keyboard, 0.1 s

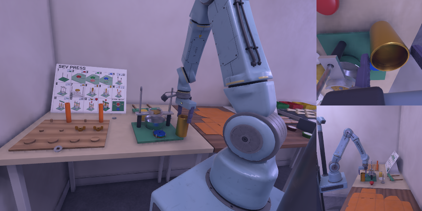R 132 245 662, 0 100 0, 47 0 -88, 65. Base. Camera 351, 3 30 95, 99 -10 0

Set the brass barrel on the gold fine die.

> f1
